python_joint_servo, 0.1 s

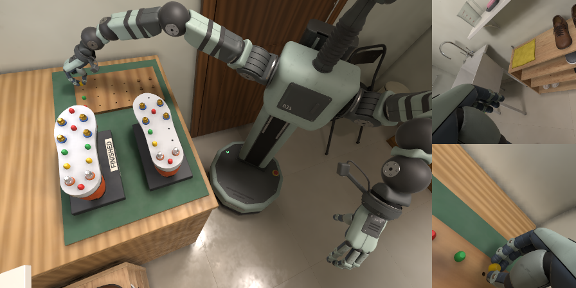R joints 144 54 -59 57 -18 -23 2, 323 -800 74, 1 0 -100, 54 -84 0, 7, tips 12 28 104, 20 48 105, 6 48 105, -8 35 50. L joints 150 21 49 97 55 -18 -17, 546 135 249, 0 0 -100, -100 0 0, 81, tips 13 10 103, 18 -89 104, 3 -89 105, -11 -90 102. Torso joints 681. Base. Camera 750 -158 737, -53 -8 -84, -38 91 15
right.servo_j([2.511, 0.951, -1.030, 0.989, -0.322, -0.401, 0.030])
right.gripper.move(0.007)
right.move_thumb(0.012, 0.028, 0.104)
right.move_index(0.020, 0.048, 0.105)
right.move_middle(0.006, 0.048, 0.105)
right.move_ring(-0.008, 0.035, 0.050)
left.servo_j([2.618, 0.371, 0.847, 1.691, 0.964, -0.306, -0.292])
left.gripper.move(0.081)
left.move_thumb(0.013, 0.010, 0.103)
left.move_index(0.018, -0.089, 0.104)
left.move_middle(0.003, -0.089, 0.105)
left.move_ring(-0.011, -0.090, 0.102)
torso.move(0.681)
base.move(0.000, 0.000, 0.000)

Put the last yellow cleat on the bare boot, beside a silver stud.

right.servo_j([2.610, 0.803, -1.100, 1.195, -0.341, -0.355, -0.005])
right.gripper.move(0.000)
right.move_thumb(0.013, 0.035, 0.103)
right.move_index(0.020, 0.045, 0.104)
right.move_middle(0.005, 0.045, 0.104)
left.servo_j([2.617, 0.372, 0.847, 1.691, 0.963, -0.305, -0.293])
